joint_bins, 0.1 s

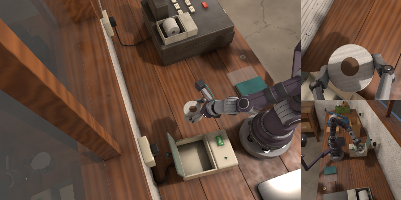R joints -40 3 -5 134 23 14 30, 264 74 168, 58 -6 -81, -11 -99 0, 66. Camera 173 380 878, 31 -35 -89, -88 -46 -12

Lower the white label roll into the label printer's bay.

116 137 139 118 138 136 140 171
